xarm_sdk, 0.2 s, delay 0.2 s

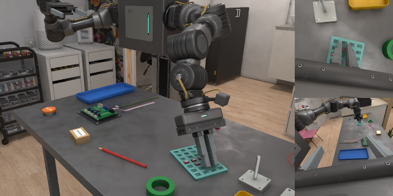R 468 -48 320, -13 97 -22, 99 14 2, 110. L 572 767 23, 17 50 -85, 94 -33 0, 11. Camera 1037 1055 383, -63 -69 -36, -74 68 0
right.set_servo_cartesian([467.6, -48.1, 320.0, 174.8, -77.1, 103.0])
right.set_gripper_position(850)
left.set_servo_cartesian([571.9, 766.5, 22.6, -179.9, -32.1, 70.7])
left.set_gripper_position(84)

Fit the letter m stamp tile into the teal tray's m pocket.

right.set_servo_cartesian([467.7, -48.0, 320.0, 174.9, -77.1, 102.9])
left.set_servo_cartesian([572.1, 766.7, 22.3, -179.9, -32.0, 70.7])
left.set_gripper_position(200)
